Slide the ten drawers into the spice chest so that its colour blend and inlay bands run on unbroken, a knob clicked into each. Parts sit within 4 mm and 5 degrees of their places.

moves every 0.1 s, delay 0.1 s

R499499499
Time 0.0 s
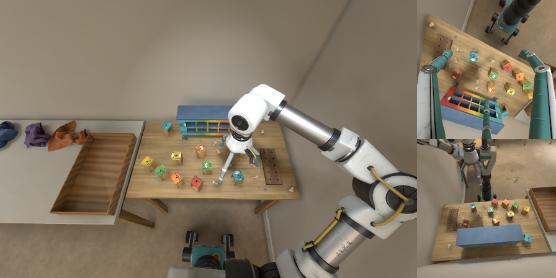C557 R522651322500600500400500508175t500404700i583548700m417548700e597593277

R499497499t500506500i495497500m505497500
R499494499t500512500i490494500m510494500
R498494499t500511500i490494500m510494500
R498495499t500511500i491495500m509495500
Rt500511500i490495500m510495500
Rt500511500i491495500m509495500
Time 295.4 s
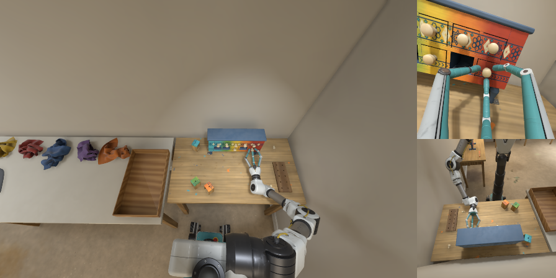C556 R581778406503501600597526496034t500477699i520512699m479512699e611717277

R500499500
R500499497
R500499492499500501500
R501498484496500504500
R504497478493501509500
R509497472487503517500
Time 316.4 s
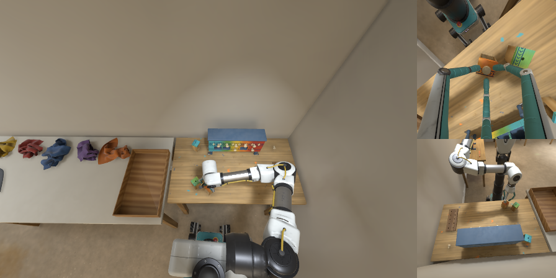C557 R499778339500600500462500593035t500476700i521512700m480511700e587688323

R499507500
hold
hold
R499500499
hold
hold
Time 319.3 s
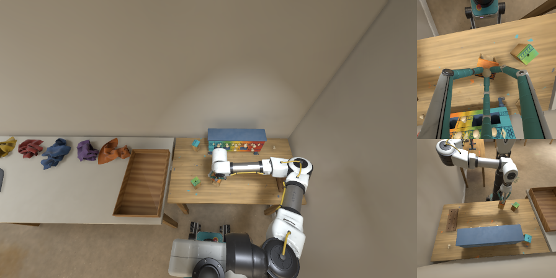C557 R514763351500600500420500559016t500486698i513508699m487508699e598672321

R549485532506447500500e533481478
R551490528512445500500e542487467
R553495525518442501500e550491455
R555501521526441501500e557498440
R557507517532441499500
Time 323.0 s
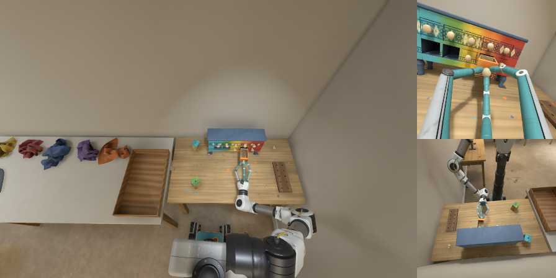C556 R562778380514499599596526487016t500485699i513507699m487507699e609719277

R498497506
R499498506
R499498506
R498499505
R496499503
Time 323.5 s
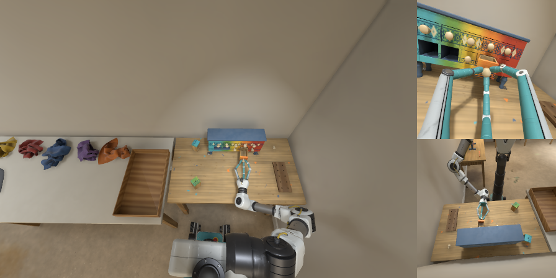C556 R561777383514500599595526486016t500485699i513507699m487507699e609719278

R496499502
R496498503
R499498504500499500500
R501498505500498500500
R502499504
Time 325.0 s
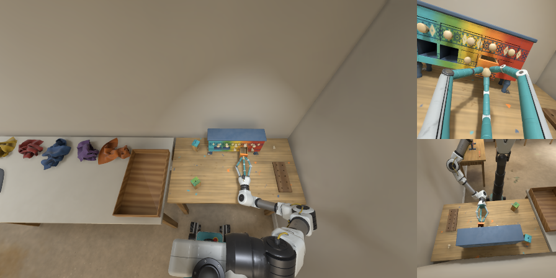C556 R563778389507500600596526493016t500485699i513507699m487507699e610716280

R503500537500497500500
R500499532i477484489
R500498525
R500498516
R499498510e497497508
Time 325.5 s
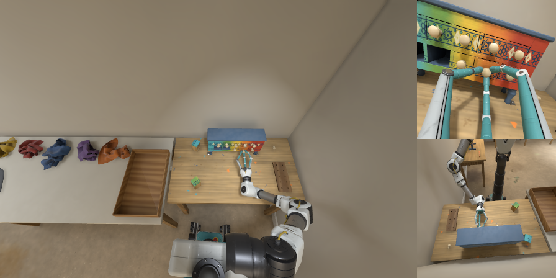C556 R564778404503499600597526498016t500485699i513507699m487507699e607715286

R499498505
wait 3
R499499499
hold
R499499500
hold
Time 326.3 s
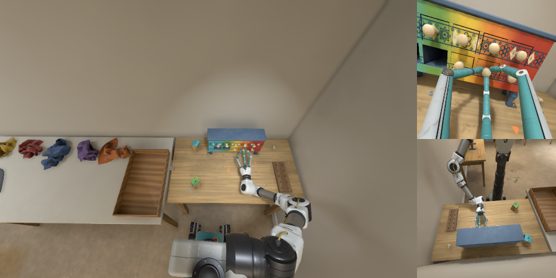C556 R565778406503500600596526498016t500485699i513507699m488507699e606715288

R499499499
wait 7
Rt500515495i481487492m519487492
Rt500506498i493495497m507495497
Rt500499500i501500500m499500500
Rt500499500i501501500m499501500
Rt500499500i501501500m499501500
Rt500498500i501501500m498501500
Rt500495500i505503500m495502500
Rt500494500i505503500m495503500
hold
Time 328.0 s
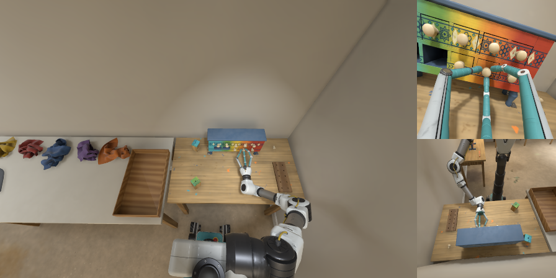C556 R565778406503500600596526498026t500480699i517509699m484509699e606715288

Rm498502500
R499498499
R499498500
R498498501
R498498498
R498498493
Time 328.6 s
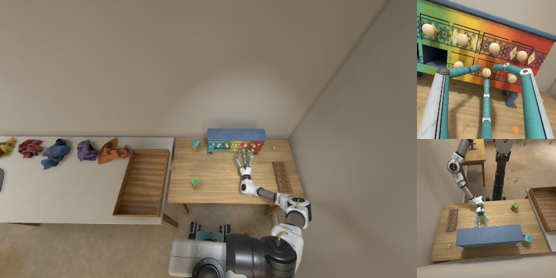C556 R565778406503500600596526498034t500476699i520511699m480512699e606715288

R499498484
R499498478
R499498478
R498498483
R499499489
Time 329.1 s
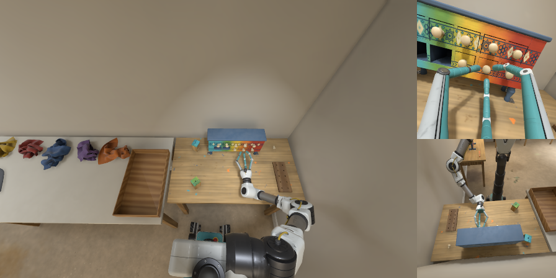C556 R564778400503500600596526497034t500476699i520511699m480512699e608714285

hold
hold
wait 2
R498498499
R497498499 B501499500
R495498498 B501497500
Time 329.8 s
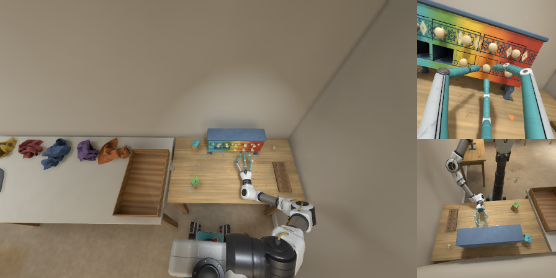C556 R564778398503500600597526498034t500476699i520511699m480512699e609714284

R494499498 B502495500
R492499496 B503494500
R491499496 B504492500
R488499495 B504491500
R487498494 B505490500
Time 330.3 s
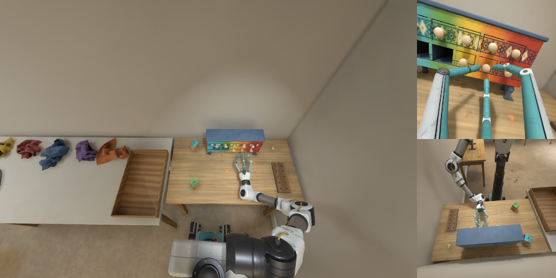C556 R562778397503500600596526498034t500476699i520511699m480512699e609715283

R485498493 B505489500
R483499493 B506488500
R482499493 B506487500
R481499492 B507486500
R481498492 B507486500
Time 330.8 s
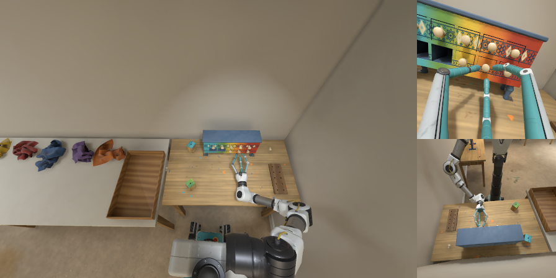C556 R556778394503500600596526498034t500476699i520511699m480512699e607717283

R481498492 B507486500
R480499492e493504503 B507485500
R479499492 B507485500
R480499492 B507485500
R481499492 B506486500
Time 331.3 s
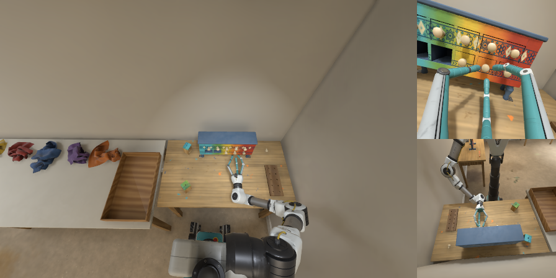C556 R547778391503500600596526498034t500476699i520511699m480512699e603720284

R481499492 B506487500
R482498492 B506488500
R482498493 B506488500
R484499494 B505489500
R486499494 B505490500
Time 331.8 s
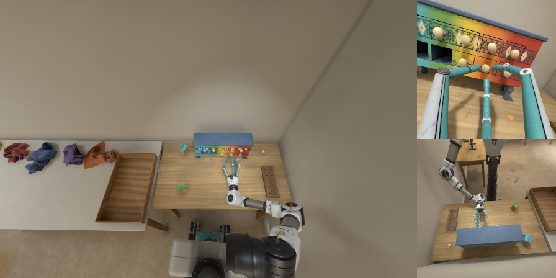C556 R540778388503500600596526497034t500476699i520511699m480512699e600723284

R488499494 B504492500
R489498495 B503493500
R491498496 B502494500
R493498497 B502496500
R495499498 B501498500
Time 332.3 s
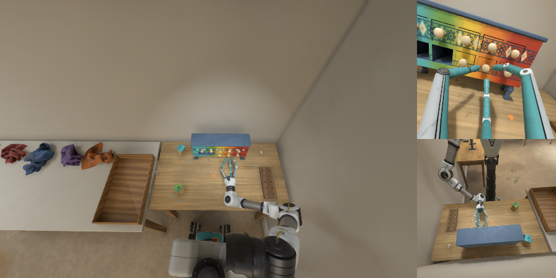C556 R535778387503500600596526497034t500476699i520511699m480512699e598725284

hold
hold
hold
hold
R500498499
R503496498498502503500
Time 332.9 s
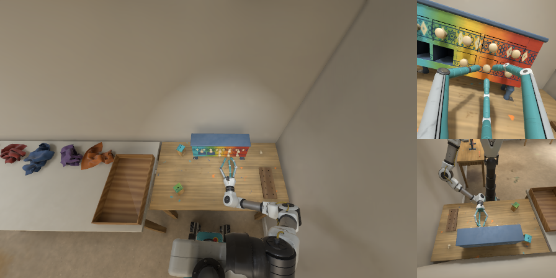C556 R534778386503500600596526498034t500476699i520511699m480512699e597725284

R507492497496505507500
R516486495492510515500
R525480494489516523500
R534475493488523533500
R540473494488528540500
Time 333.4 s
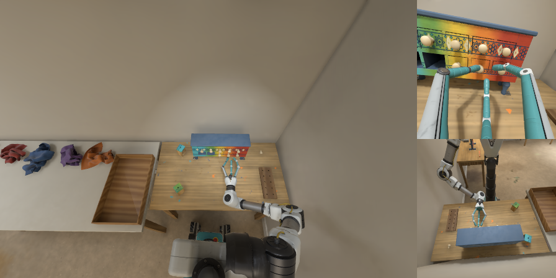C556 R540775385512509599591540485034t500476699i520511699m480512699e601724281

R544475498490532544500
R548479503492534546500e510496490
R550486509495535548500
R552493514496535549500
R554501521496534550500
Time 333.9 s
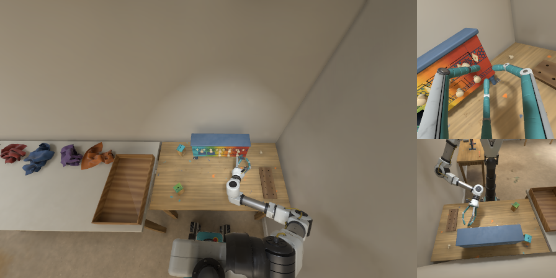C556 R562768385538541583533578447035t500476699i520511699m480512699e607723275

R555508527496533551500
R557515534495532550500
R559522539492531550500
R559528543489529547500
R555531544488526543500
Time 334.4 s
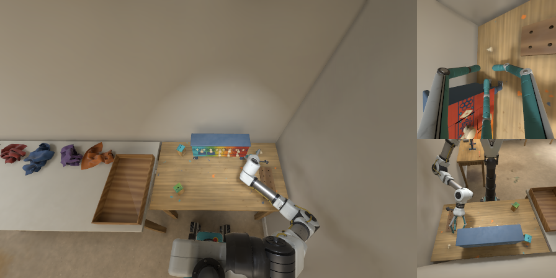C556 R586775396530574560447565446035t500476699i520511699m480512699e611719275

R544532540488521534500
R533529533489516525500
R519521521493510515500
R509514512496505507500
hold
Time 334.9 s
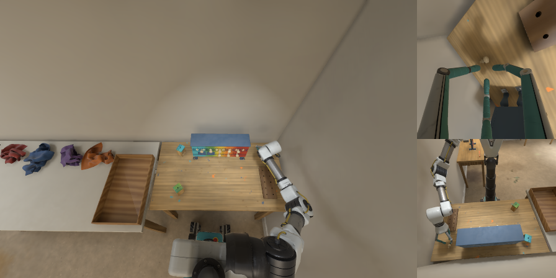C557 R603789410505591540410522461035t500476699i520511699m480512699e605715289

hold
R499500499
hold
hold
hold
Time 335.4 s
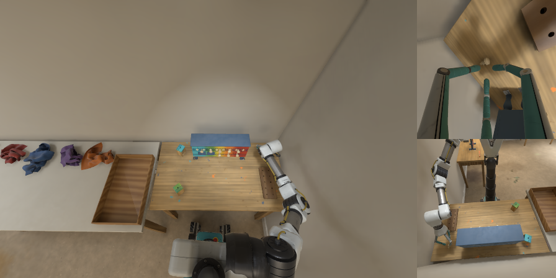C557 R604792412504592539410520462035t500476699i520511699m480512699e603714292

hold
R501503499i499500500
R503508500t500505499i492496498m507496498
R506517502t500501500i498499500m501499500
R507523504t500503500i496498499m504497500
R506525506t500510497i488493496m512493496
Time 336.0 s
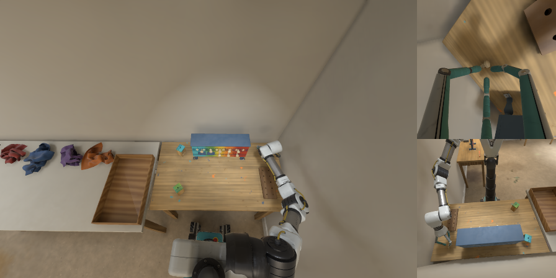C557 R606796412504592539410520462027t500478699i516509699m483510698e602715292

R504523507t500501500i499499500m502499500
R501517506t500496502i507504502m494503502
R500511503
R499505501
hold
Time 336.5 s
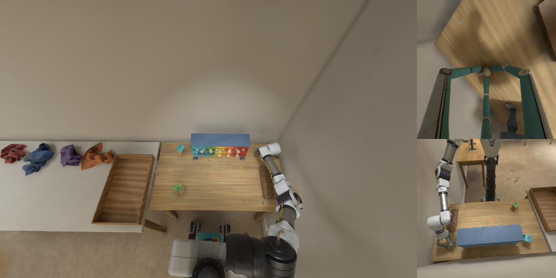C557 R607805415504592539410520462029t500479700i518510699m482510699e596716297

hold
R499499499500499500500
Ri502501501
hold
Ri502501502
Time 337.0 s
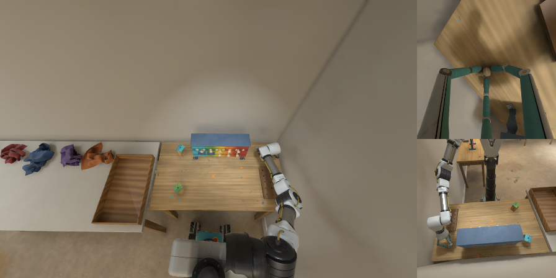C557 R607805415503592539410520461029t500479700i517510699m482510699e596716298

Rt500506500i497499501m505498500
Rt500512500i492496501m509495500
Rt500503500i499499500m502499500
Rt500504498i494496498m506497498
Rt500505497i492495497m507496497
Rt500504498i494496498m505497498
